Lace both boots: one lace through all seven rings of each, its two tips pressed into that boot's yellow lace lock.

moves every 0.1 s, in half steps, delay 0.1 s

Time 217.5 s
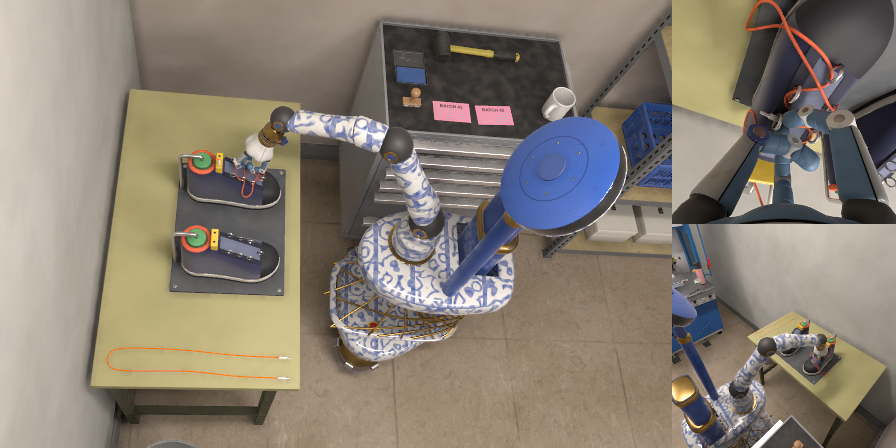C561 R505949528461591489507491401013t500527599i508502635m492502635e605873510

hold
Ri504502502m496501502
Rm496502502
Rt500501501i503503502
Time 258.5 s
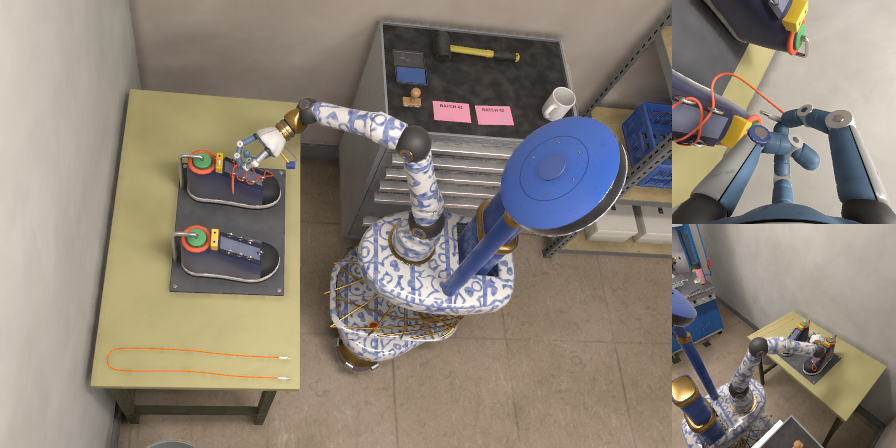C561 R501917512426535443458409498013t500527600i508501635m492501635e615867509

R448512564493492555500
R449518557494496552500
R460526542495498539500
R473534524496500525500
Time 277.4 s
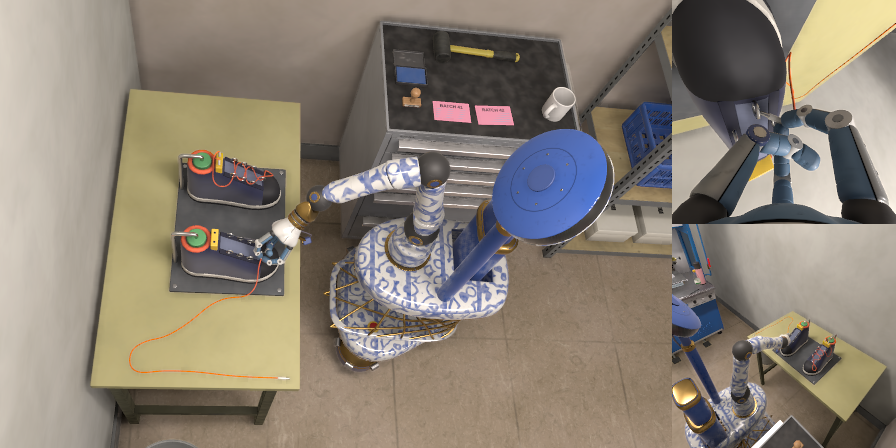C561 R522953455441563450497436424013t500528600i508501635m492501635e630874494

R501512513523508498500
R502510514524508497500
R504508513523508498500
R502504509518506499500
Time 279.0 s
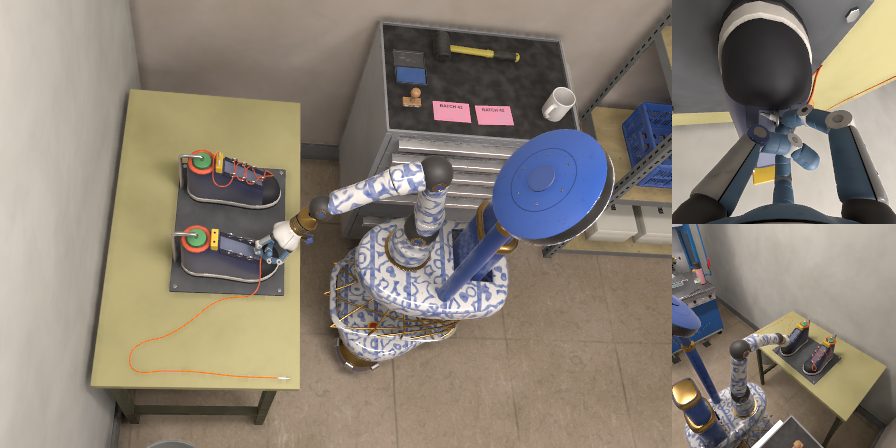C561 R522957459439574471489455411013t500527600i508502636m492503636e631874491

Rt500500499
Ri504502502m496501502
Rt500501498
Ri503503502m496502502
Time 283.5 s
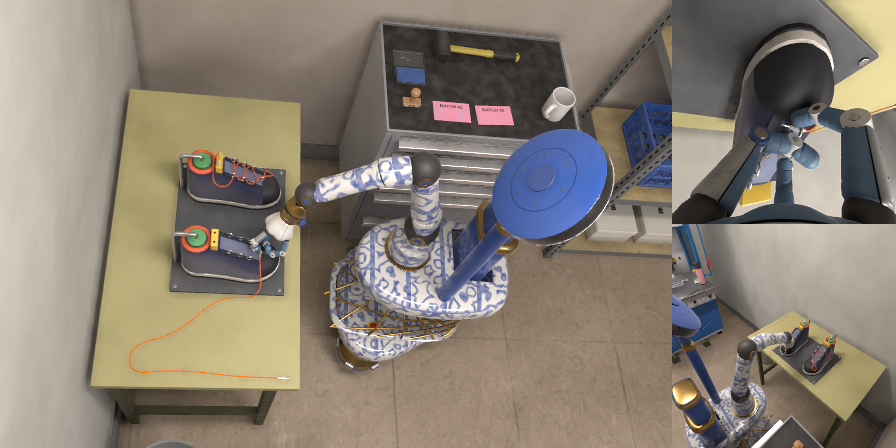C561 R522960466455583467510469406026t500528601i516509633m485509632e624876495

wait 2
Rt500500501i492496502m508495502
Ri491495500m508495500
Rt500500502i491495499m509494499
Ri490494496m511494495
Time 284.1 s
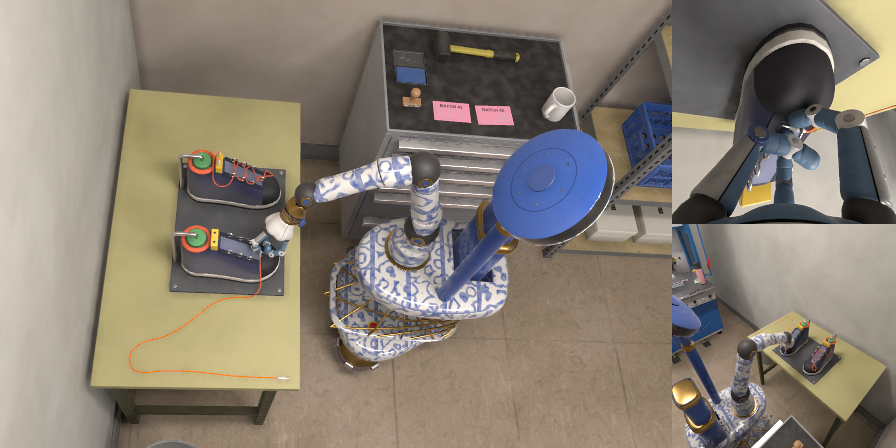C561 R522960466455583468510469406019t500528601i511506634m490506634e624876495

Ri489494495m511494495
Rt500500498m512495494
Rm512497494
hold
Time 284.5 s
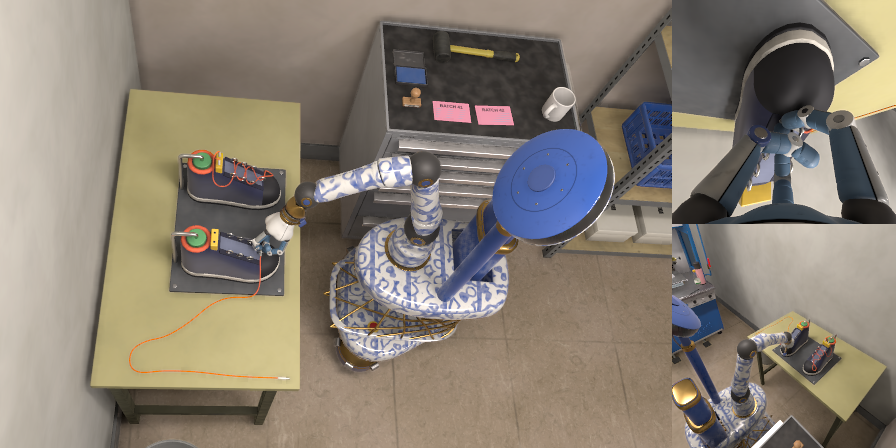C561 R522960466455583468510469406012t500528602i507502634m493501634e624876495

Rm511499493
hold
Rt500500501
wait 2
R501500504
R502500511
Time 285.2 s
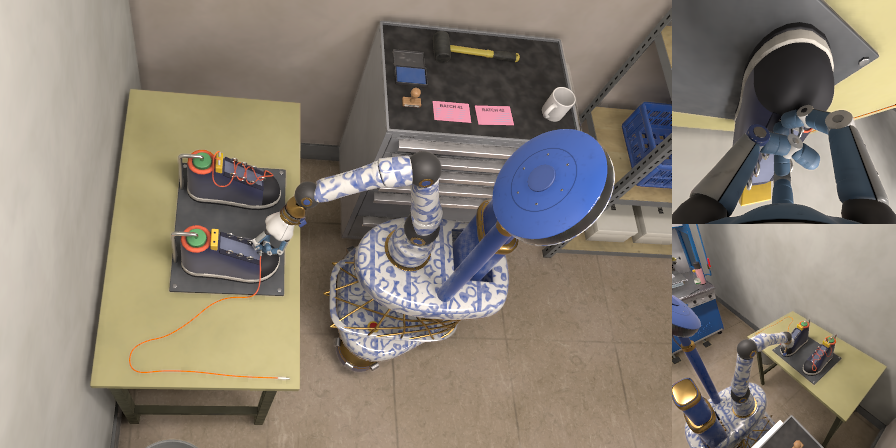C561 R522960466455583468510469406012t500528601i507501634m493500634e624876495

R508496523499502499500
R513492537499506496500
R519490556496520487500
R523492569491538476500
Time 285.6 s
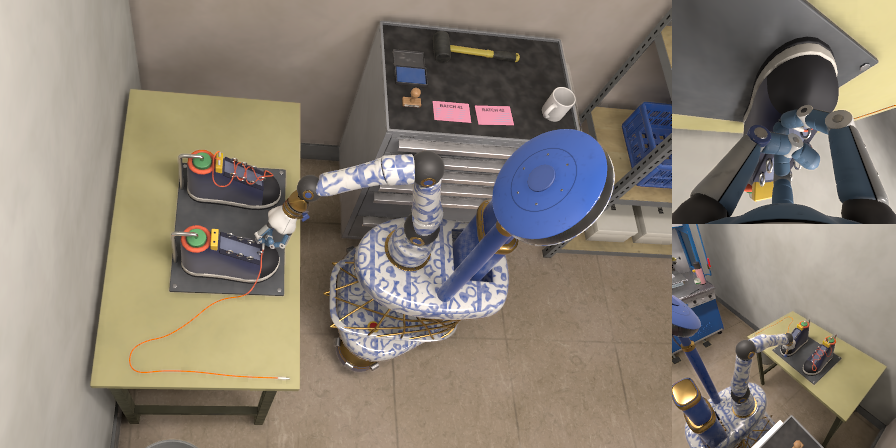C561 R524959472456584468505467406012t500528601i507501634m493500634e626875495

R526502576489560464500
R529516579488578454500
R534534575491588454500
R537550570496588457500
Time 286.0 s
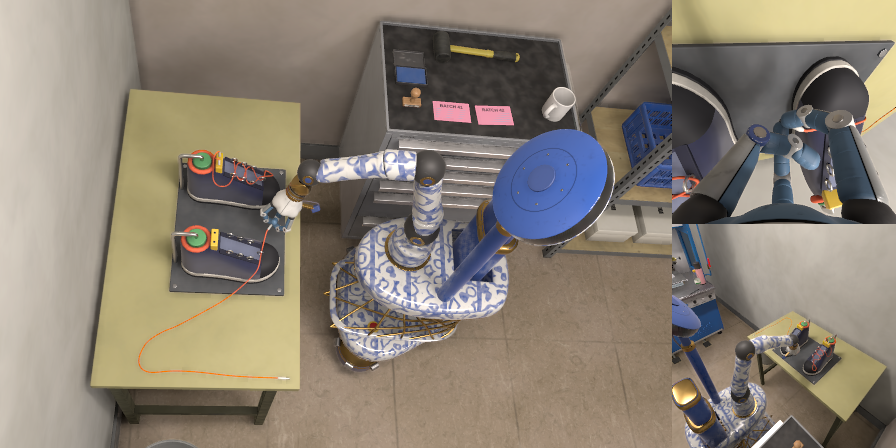C561 R530961489468592479452465420012t500528601i507501634m493500634e627875496

R533560557499574466500
R525562542500556476500
R507556513502532487500
R485544484503512494500
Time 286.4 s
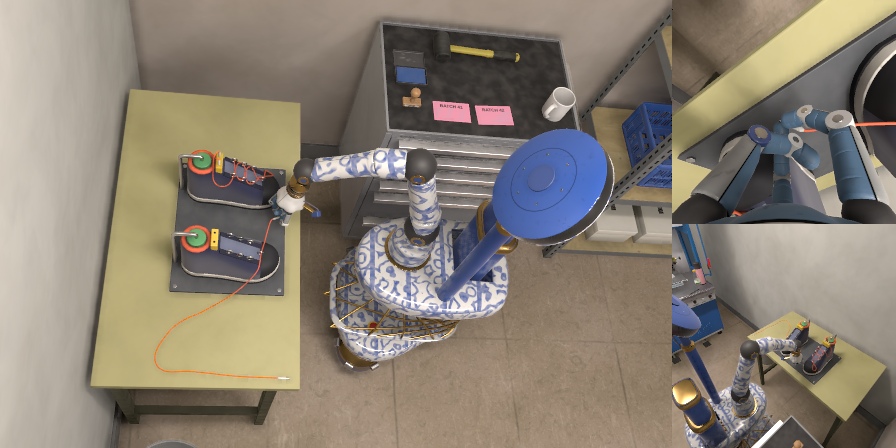C561 R537974500481598490413479455012t500528601i507501634m493500634e621876497

R473532468
R472520466500500500500
R480512475
R492508488
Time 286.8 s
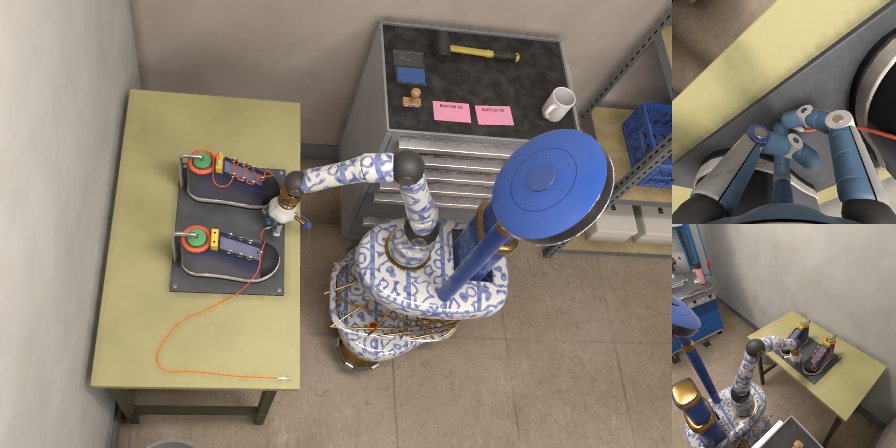C561 R532981494483598491412481457012t500528601i507501634m493500634e614879497

hold
hold
Rt500500501i493499496m508499495
Ri497500499m503500499
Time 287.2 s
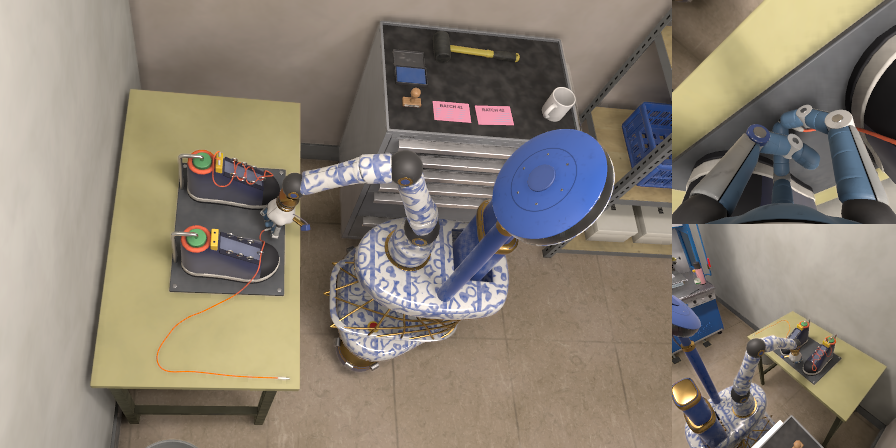C561 R531981493483598491412480457012t500528601i507500634m493500634e612880497

Rt500499500i501500500m499500500
Rt500499500i501501500m499501500
R500496500t500498501i502502500m498502500
R500488500t500497501i503502500m497502500
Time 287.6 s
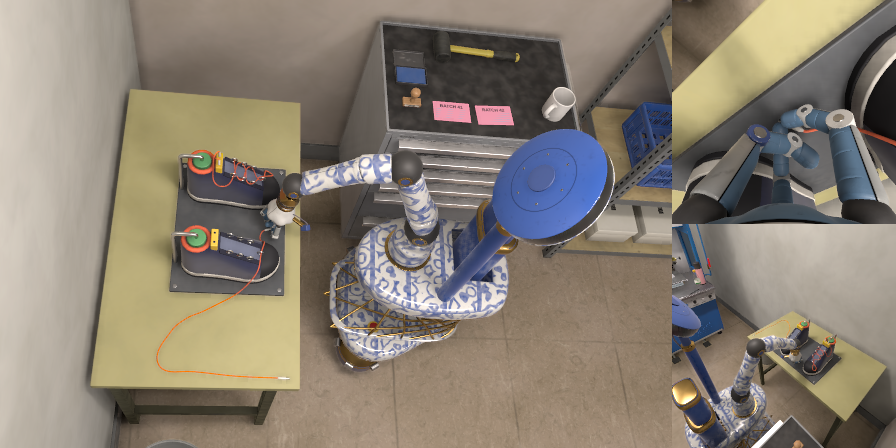C561 R531981493483598491412480457012t500527602i508501634m492500634e612880497

R496476498501500499500t500488511i504504500m496504500
R492470497502500496500t500474521i507506499m493507499
R485474492503500492500t500471522i507507499m493507499
R479480489506500489500t500473517i504504499m496505499
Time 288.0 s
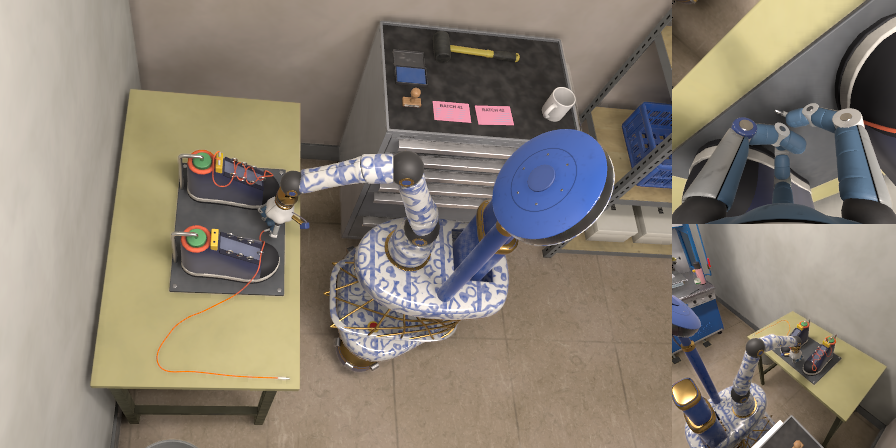C561 R530976493485598492411483457009t500510617i513505633m487505633e613879496

R479488489506500489500t500480511
R485496492505500490500t500487506i500501500
R492500494t500493503
hold
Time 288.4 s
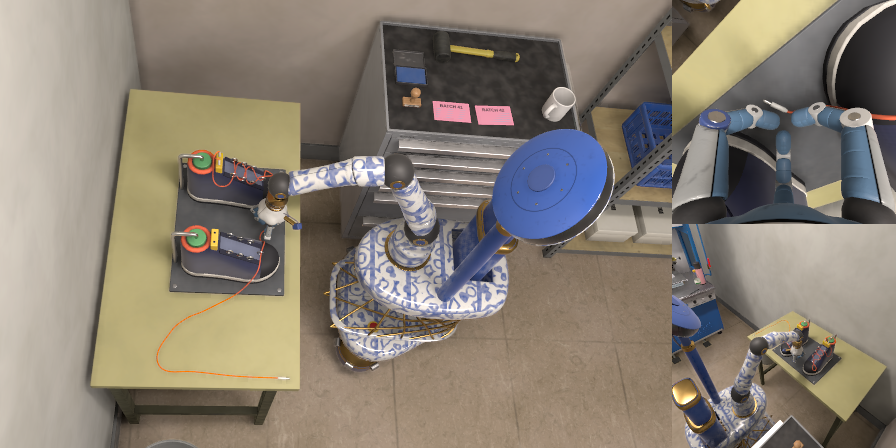C561 R526974491493600496410491456017t500485631i516509633m484508632e607882495

R500498500
Rt500499501
Rt500504505
Rt500511505
Rt500517496
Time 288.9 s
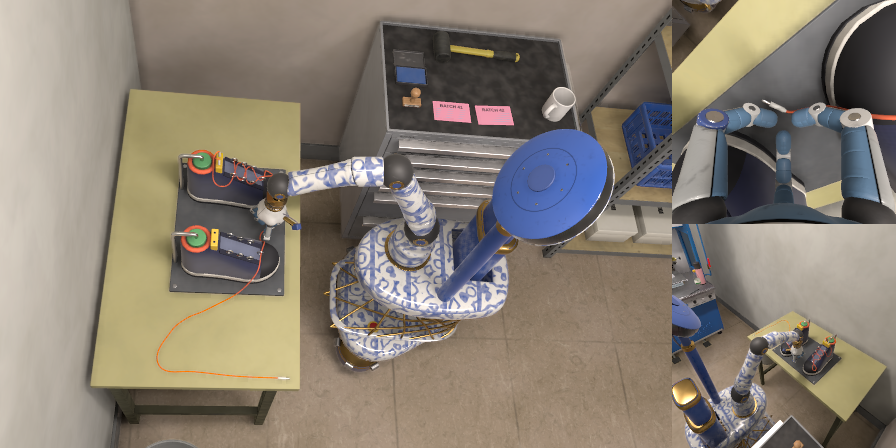C561 R526974490492600496410491456018t500483634i515509633m484508632e606882495

Rt500522487
Rt500521485
Rt500519483
Rt500517481
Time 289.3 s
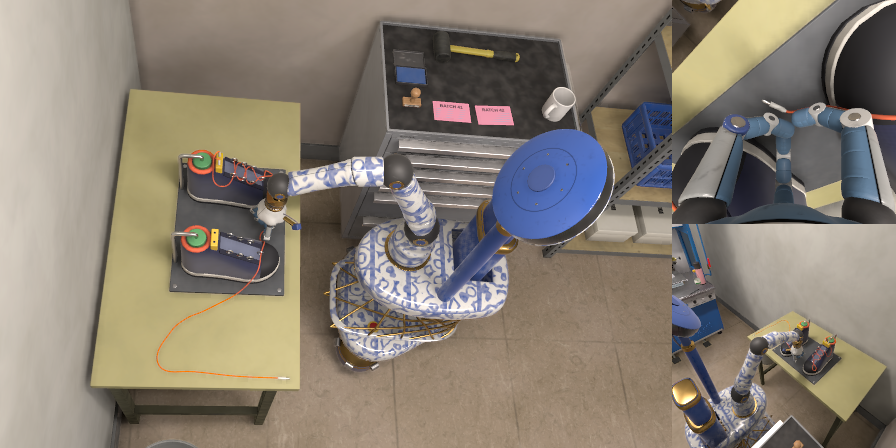C561 R526974490492600496410491456012t500507625i515509633m484508632e607882495

Rt500515481
hold
hold
R501504501500502500500
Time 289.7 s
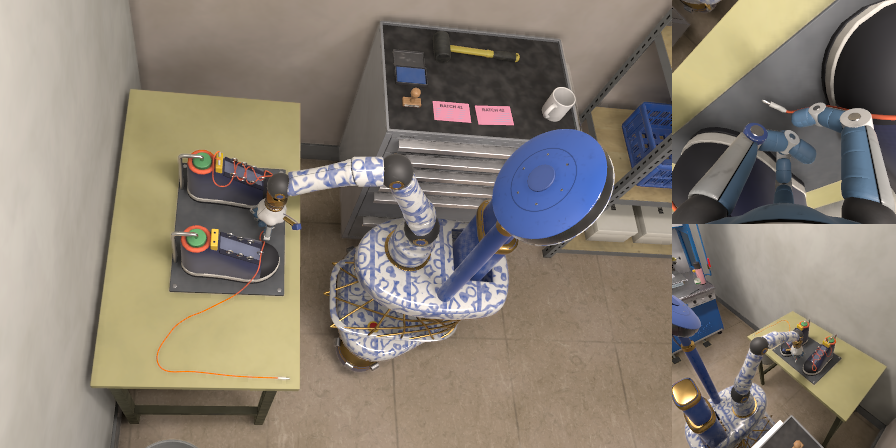C561 R526974490492600496410491456025t500526604i515509633m484508632e607882495

R504512502
R504520502500502500500
R504524502501502501500
R501524501501502501500
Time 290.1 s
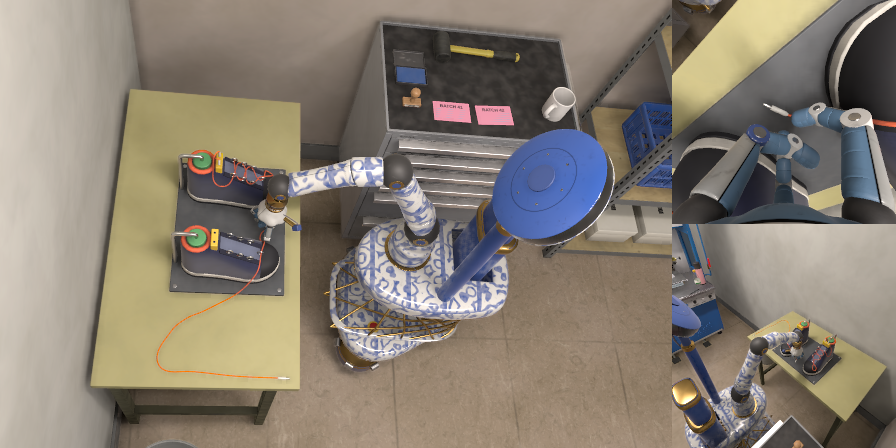C561 R527976491492600496410491458026t500528602i515509633m484508632e606883495

R501520501500502500500
R501514501
R500508500t500500499
R500504500t500500498
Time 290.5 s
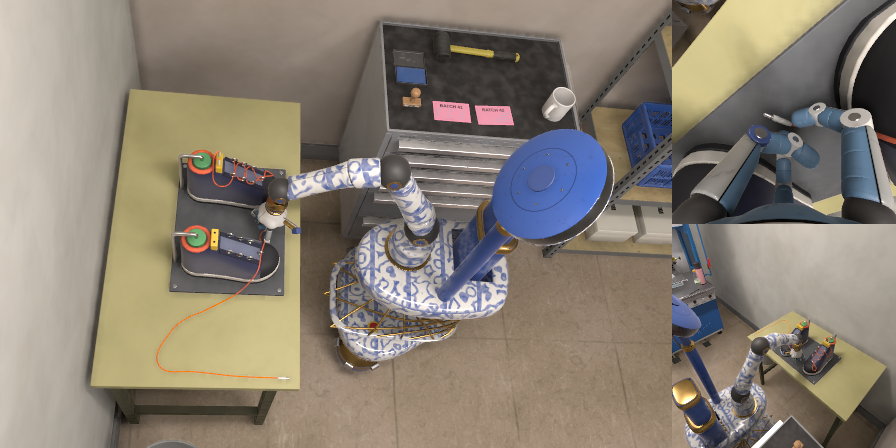C561 R527981491492600496409491459026t500528602i515509633m484508632e605883495

hold
hold
Rt500500501i492496502m508496502
Ri491495500m509496500
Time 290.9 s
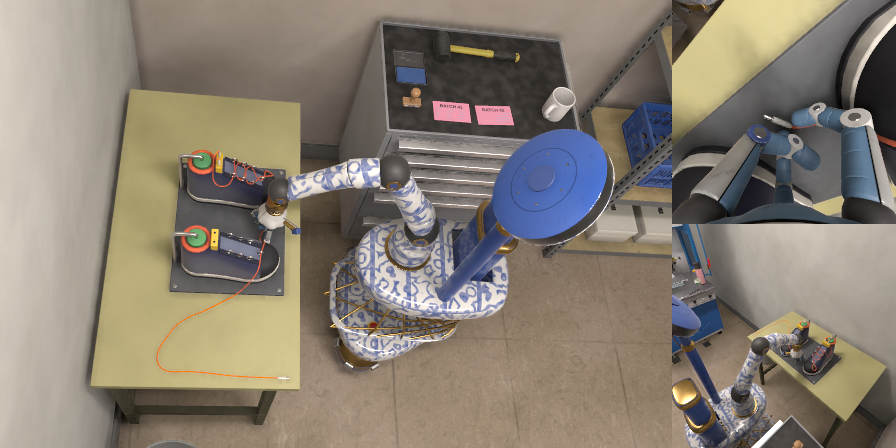C561 R527982491492600496409491459026t500528600i515509633m485508632e605883495

Rt500500502i491495499m509495499
Ri490494497m510494496
Ri490494496m511494496
Ri489495495m512495495
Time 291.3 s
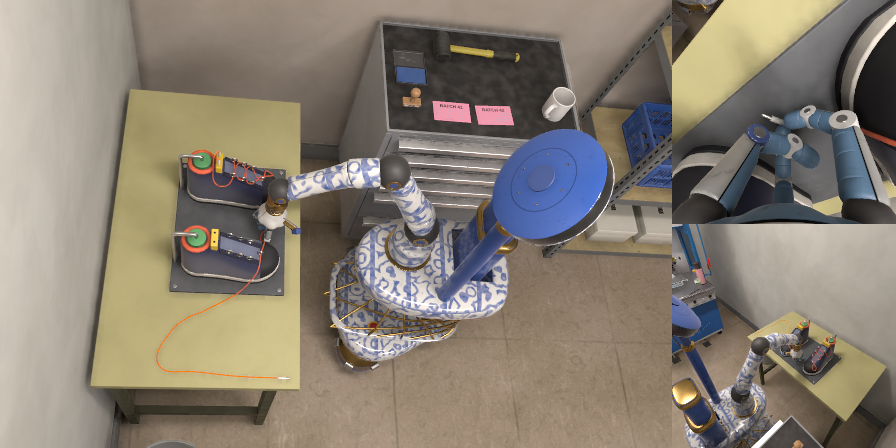C561 R527981491492600496409491459014t500528602i508503634m491503634e605883495

Rt500500498m512497494
hold
Ri489499494
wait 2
R501492499500502500500
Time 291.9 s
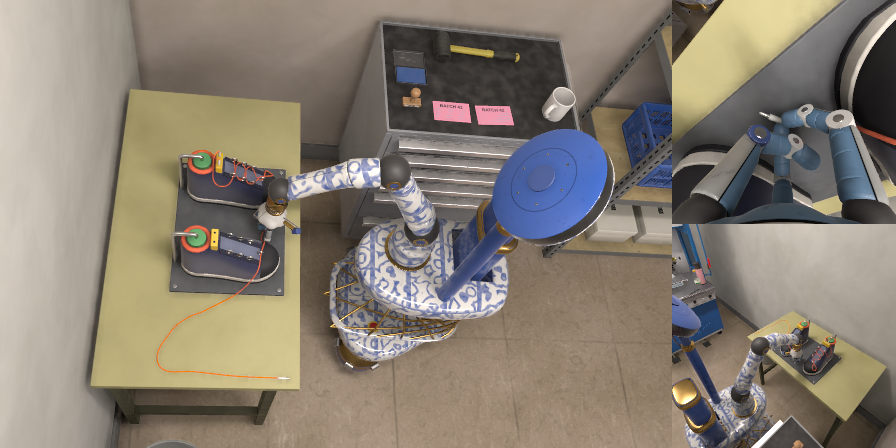C561 R527981491492600496409491459013t500528600i508501635m492501635e605883495

R500478500501508501500
R500456500503526503500
R499438499505548506500
R496426498508572512500
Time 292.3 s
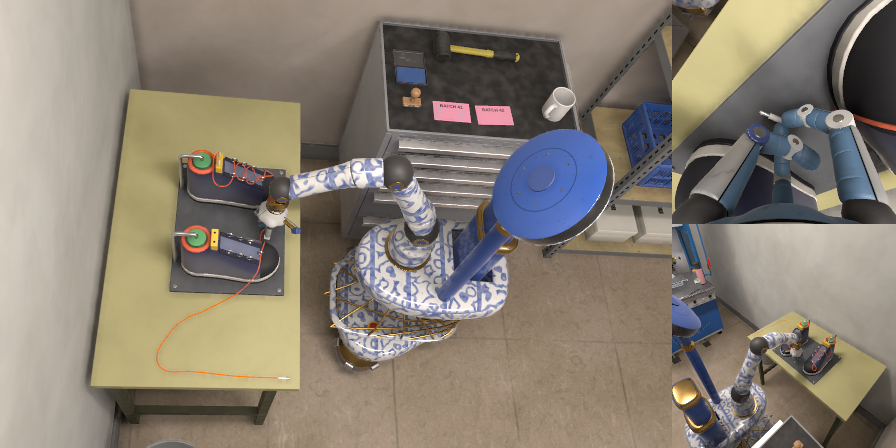C561 R527976491490600498406490467013t500528600i508501635m492501635e607882494

R494420500508588517500
R496420498505594523500
R496422496502596526500
R492430486499594528500
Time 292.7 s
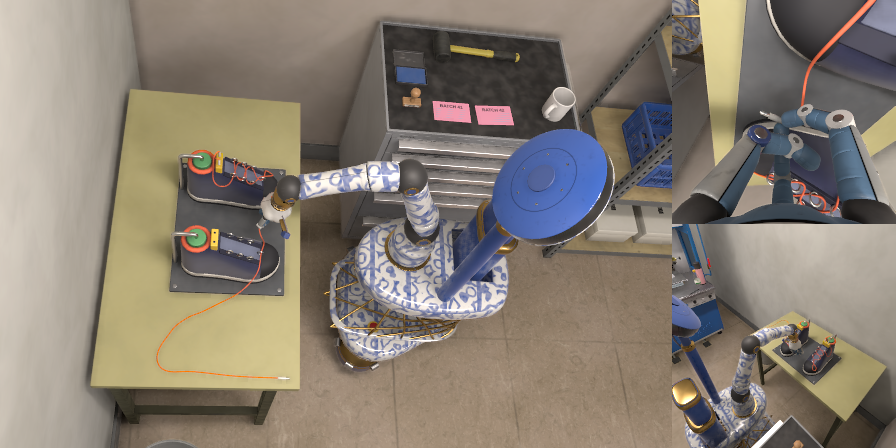C561 R526959491481598511406478527013t500528600i508501635m492501635e616878489

R490442471497592532500
R488456454496592537500
R487468439493590539500
R484480433493580539500
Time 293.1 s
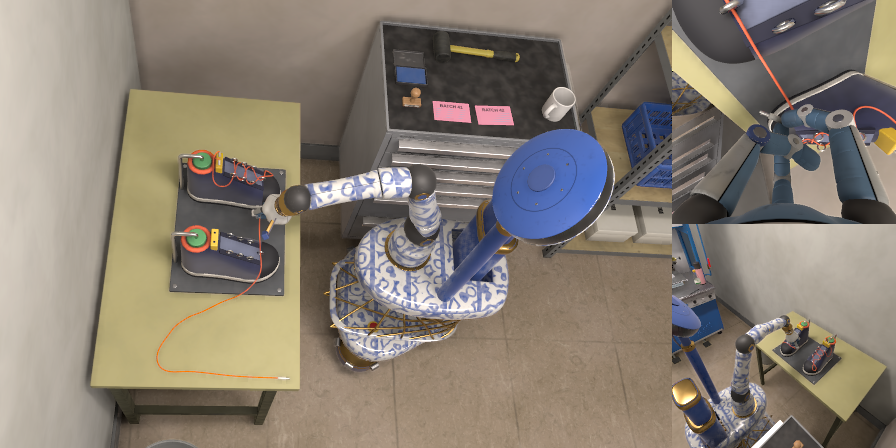C561 R524946485471592526453463580013t500528600i508501635m492501635e620877484

R484490433493566536500
R484504436493544525500
R484516441497524514500
R488518457e477514483
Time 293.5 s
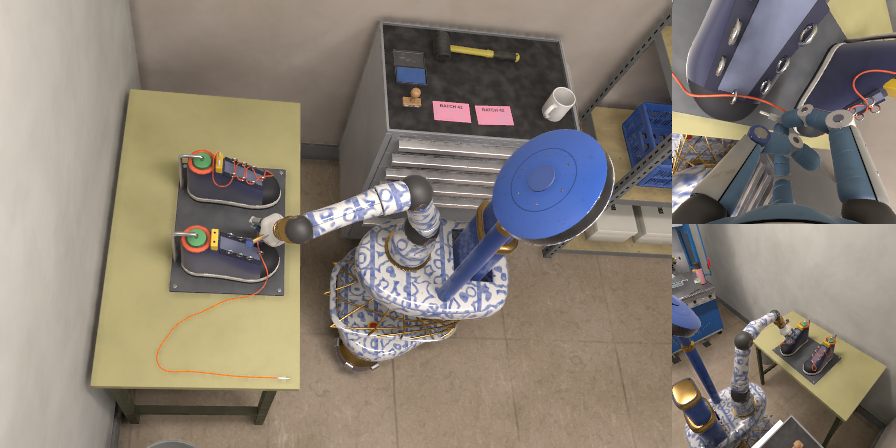C561 R520943471465586537506463593013t500528600i508501635m492501635e617879477

R493514471499502501500
hold
R499502496
hold
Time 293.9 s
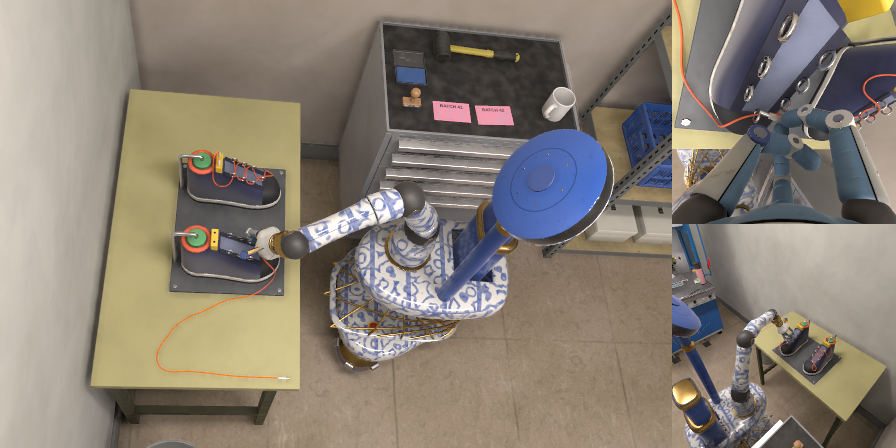C561 R518946464464585538511463592013t500528600i508501635m492501635e613881474

hold
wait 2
R499502499503500500500
R496506498
R493512495507500499500
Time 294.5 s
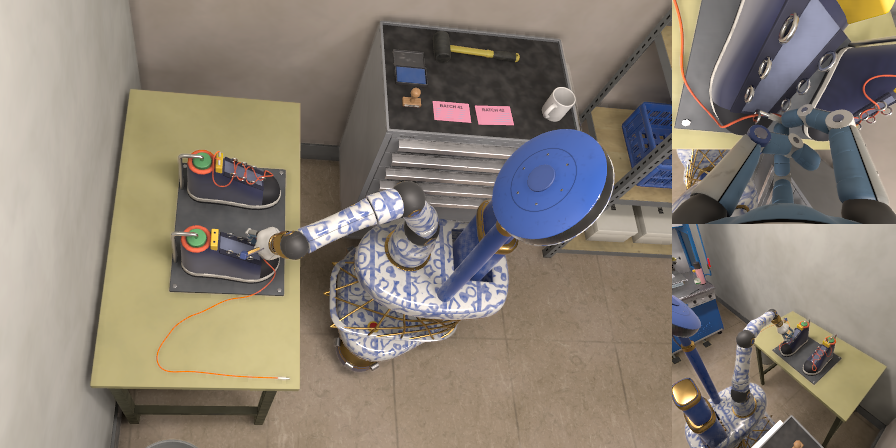C561 R518946464464585538511463592013t500528600i508501635m492501635e613881474

R489516494510502499500
R491518490
R492516488501500499500
R496510487494500497500
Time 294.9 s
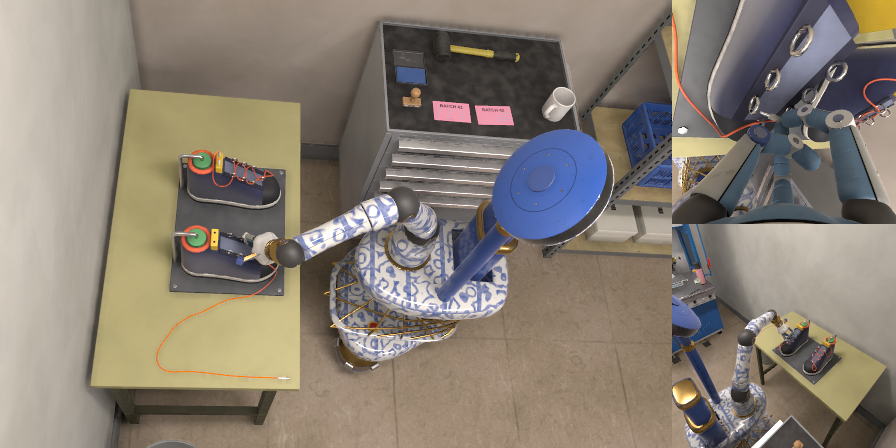C561 R516950463465583543511458590013t500528600i508501635m492501635e610884471

R496508484489500497500
R498508486486498497500
R498508486485498495500
R498508489485498495500
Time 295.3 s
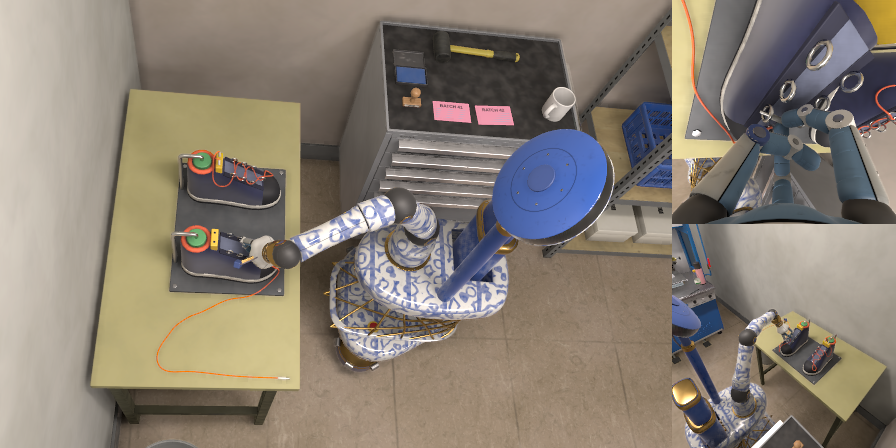C561 R515952459467587537510464593013t500528600i508501635m492501635e608885471

R498506489486498497500
R499504490490500498500
R500502494494500500500
hold
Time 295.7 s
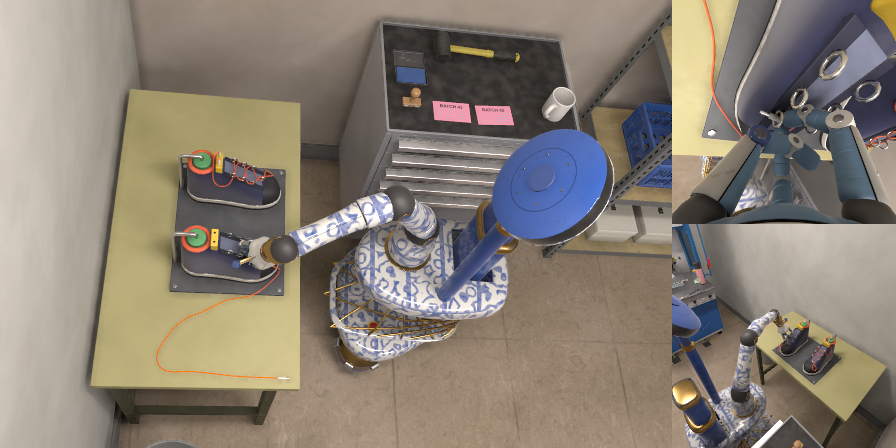C561 R515954457469591528508473596013t500528600i508502635m492501635e607885472

hold
R500502497499500499500
hold
hold
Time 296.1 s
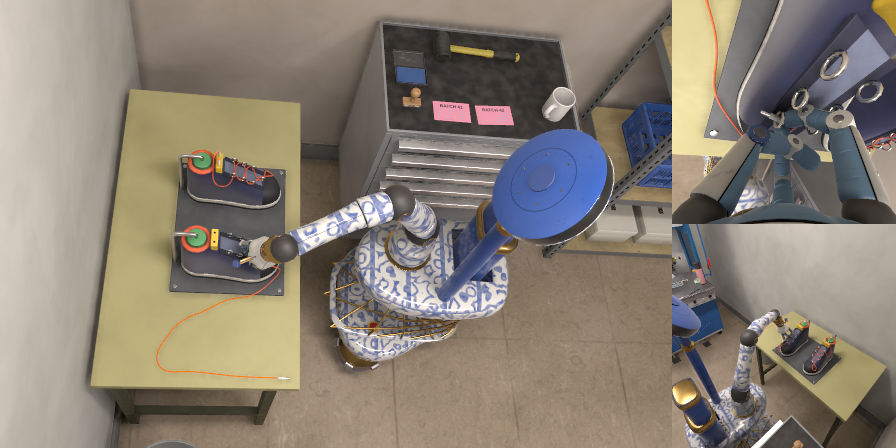C561 R515954457469591527508474596013t500528600i508502635m492502635e607885473

hold
hold
hold
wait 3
Rt500499501
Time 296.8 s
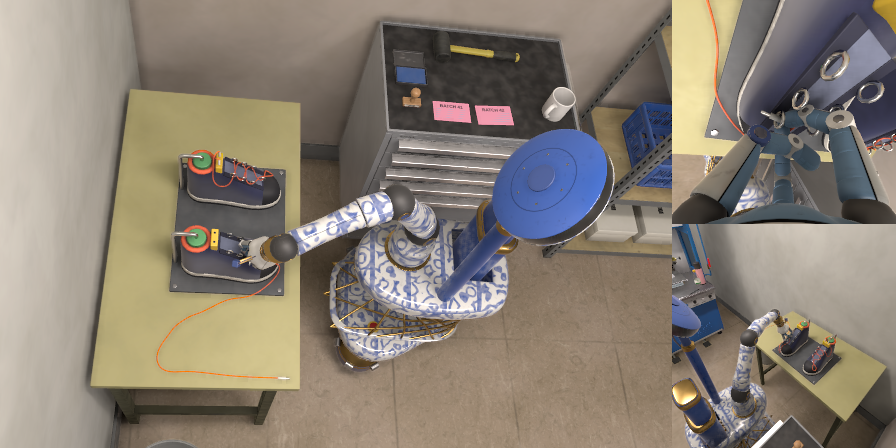C561 R515954457469591527508475596013t500528600i508502635m492502635e607885473

Rt500499500i493499496m507498496
hold
Rt500500499
Ri493498496
Rt500500499
Rt500499500i503502502m497502502
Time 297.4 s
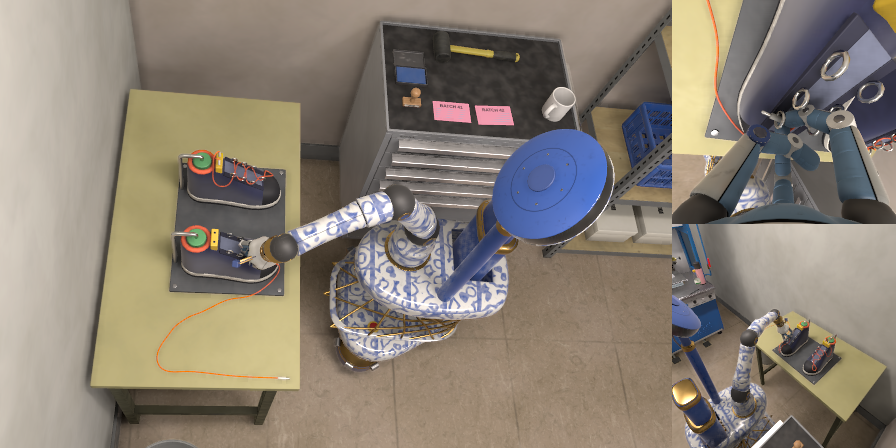C561 R515954457469591527508475596013t500527600i508503636m492502636e607885473

Ri502501500m498501500
Rt500499500
Rt500500499i504501502m496502502
hold
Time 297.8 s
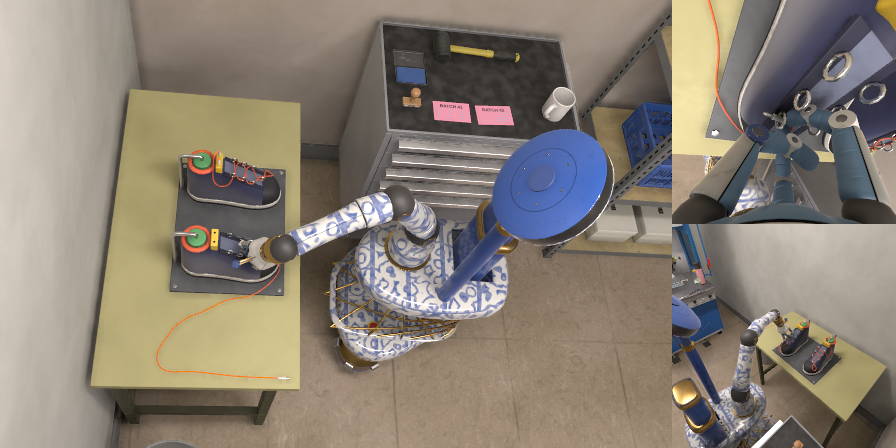C561 R515954456469591527508474596015t500526600i510504636m491504636e607885473

Rt500500498i504502502
Rt500500499i503502502m496502502
Rt500501500i503503502m497502502
Rt500501501i503503502m496502502
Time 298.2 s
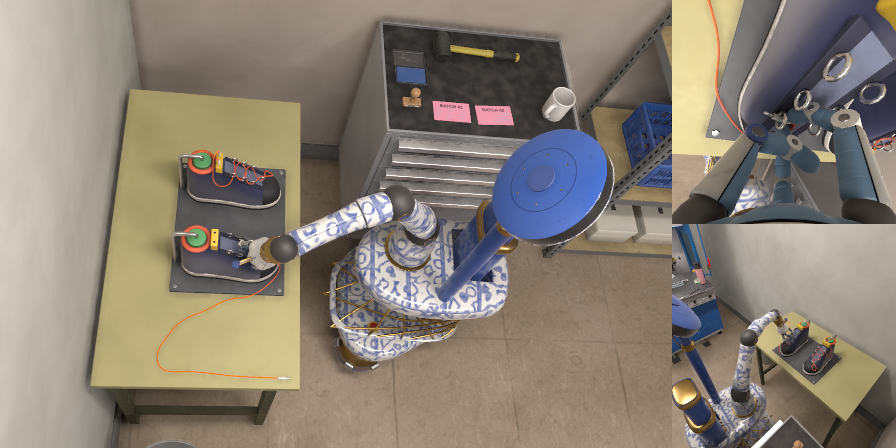C561 R515954456469591527508474596021t500526598i514506638m486506639e607885472

Rt500501502i503503502m496502502
Rt500500501i503503502m496502502
Rt500499500i504502502m496503502
Rt500499501m496503502
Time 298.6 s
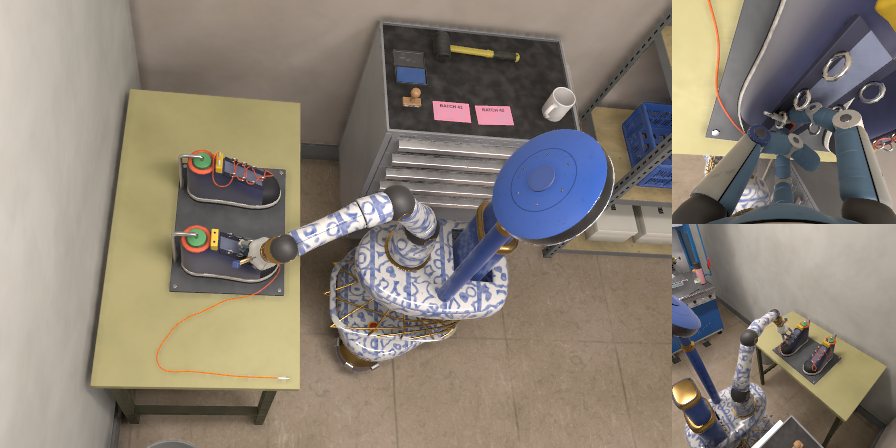C561 R515954456469591527508474596026t500527599i515508639m482508641e607885472

R500500500t500489515i489494492m513494491
R503496500t500463533i493496491m510496490
R506490500t500460529i499500492m503499491
R511480500501496499500t500470517i506504498m496503497
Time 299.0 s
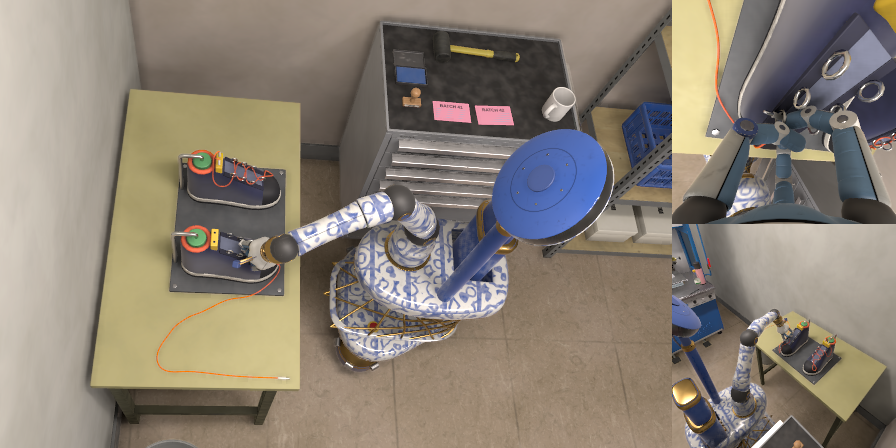C561 R515953456469591527508474596003t500507622i509504633m490505634e607884473

R516476499504490499500t500482508i504504499m496503499
R513478499509474495500t500491503
R511482498513454491500t500496501
R506488497520436487500
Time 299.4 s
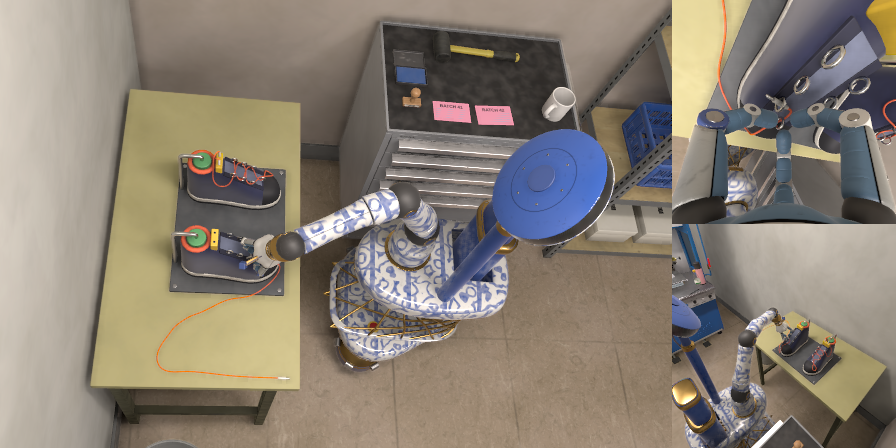C561 R518949456468591527493470595018t500483632i515508632m485508633e610883474

R503492497526422484500
R502496496529416484500
R502494496529416484500
R503496494532416484500
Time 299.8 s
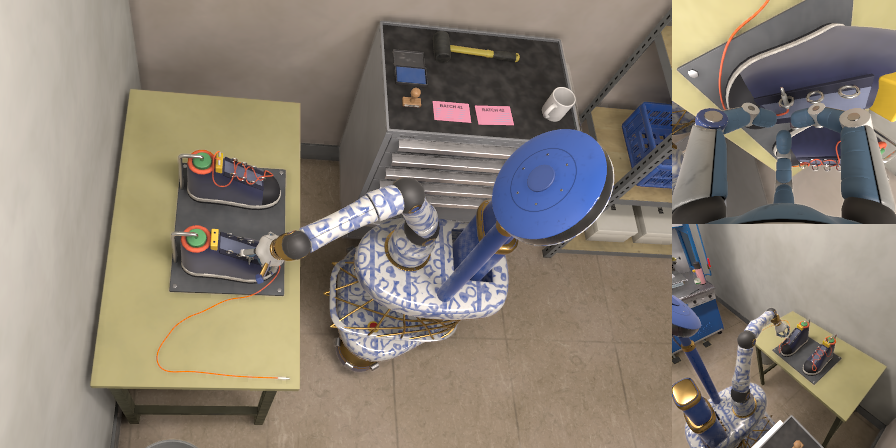C561 R519947455463590524439457567019t500482632i515508632m485509633e613881477

R500500494533416486500
R500500494533416486500
R500502497535418485500
R499504496537418487500
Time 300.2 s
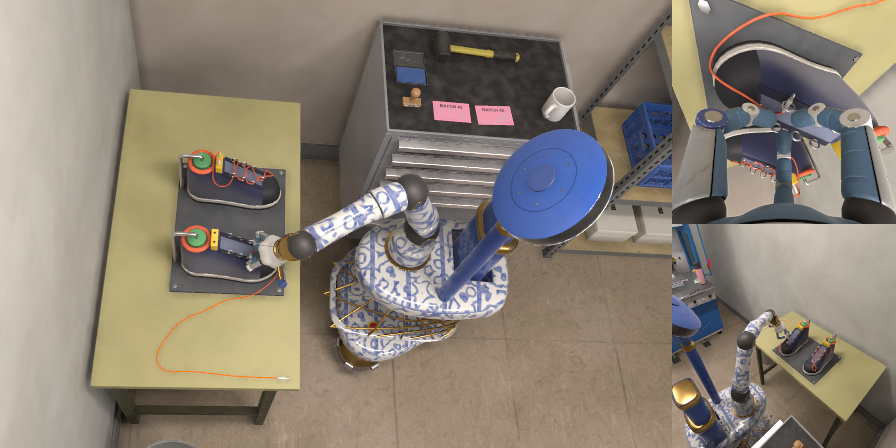C561 R519947454458588522410456505019t500482632i515508632m485509633e615880479

R500504494537418487500
R502502493537418487500
R499502496540418488500
R500504494542420489500
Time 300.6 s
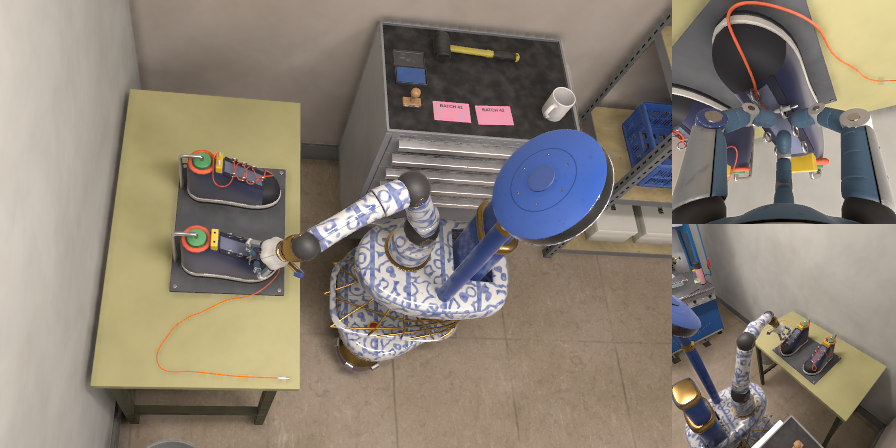C561 R519948453453586519425472441019t500482632i515508632m485509633e617879481

R500504494542422489500
R500504494540424490500
R500504497539430492500
R500502497530448494500
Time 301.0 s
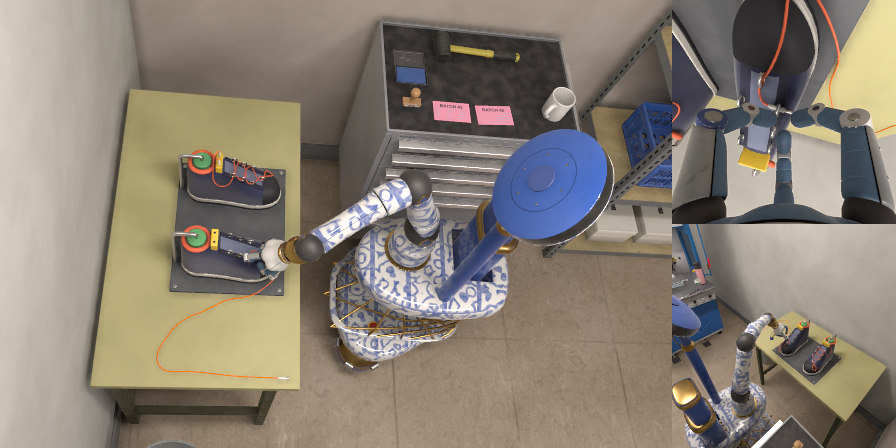C561 R518949452449584517471502404019t500482632i515508632m485509633e618878482

R500500497519466497500
R500500500510484499500
R500500500503496500500
hold
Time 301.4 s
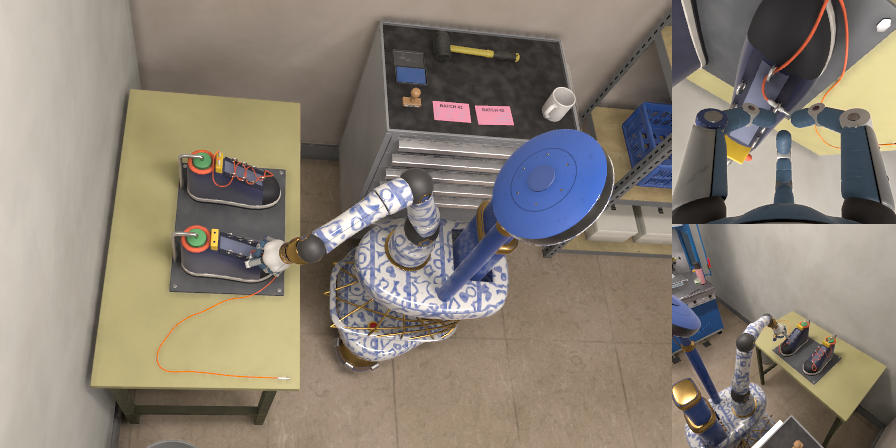C561 R518949451447583517492515401019t500482632i515508632m485509633e618878483

hold
Rt500505504
Rt500511505
Rt500517496
Rt500522487
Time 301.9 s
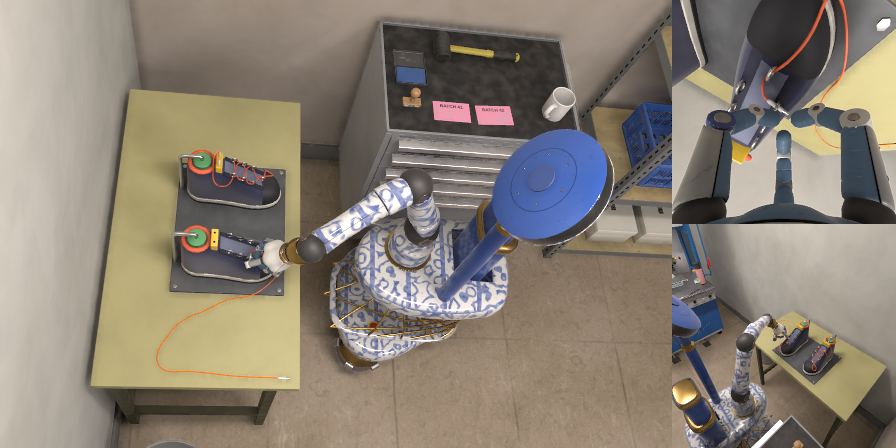C561 R518949451447583517492515401014t500489637i515508632m485509633e618878483

Rt500521485
Rt500519483
Rt500517482
Rt500515481
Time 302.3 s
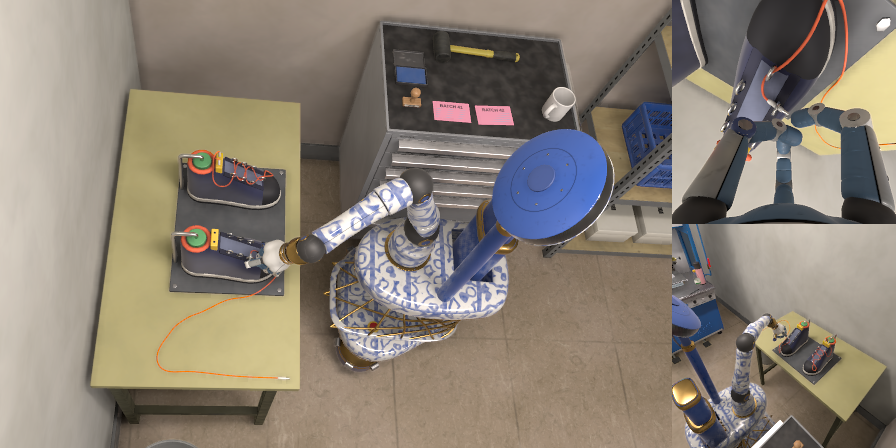C561 R518949451447583517492515401017t500515618i515508632m485509633e618878483

Rt500510487
hold
hold
R498502504497502500500t500501499
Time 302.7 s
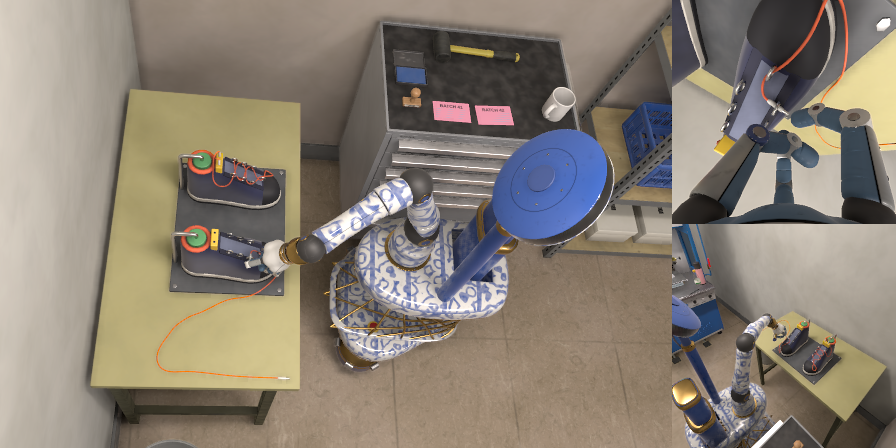C561 R518949451447583517492515401025t500527602i515508632m485509633e618878483

R494508508494506500500t500501500
R491514511493510501500
R488518511493512501500
R487518509494508500500
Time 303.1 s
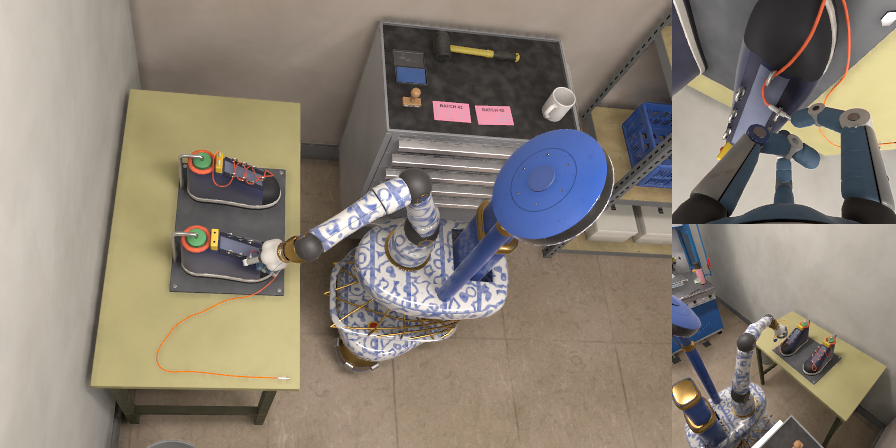C561 R517951453447583516487511401026t500528602i515508632m485509633e617878483

R488516505
R493512501t500500499
R494506500t500499498
R497504500
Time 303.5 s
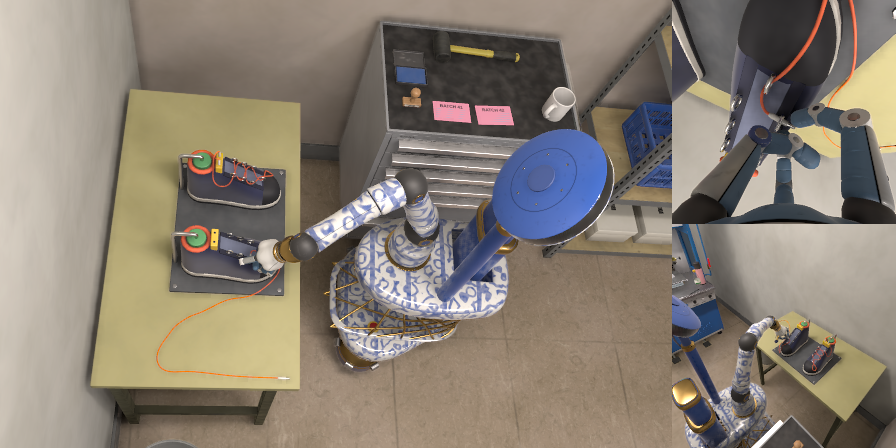C561 R515954454448584516484509402026t500529602i515508632m485509633e615879483

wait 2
Rt500500501
Rt500501502i492496502m508496502
Ri491495500m509495500
Ri491495499m509495498
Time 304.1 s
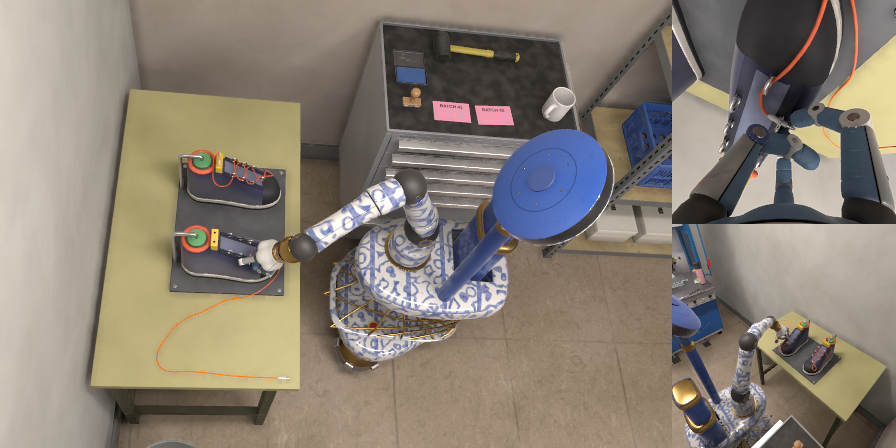C561 R514955454448584516484509402024t500528601i514508633m486508633e614879483

Ri489494496m511494495
Rt500500499i489494495m511494494
Rt500499498i489494494m512495494
Ri489496493
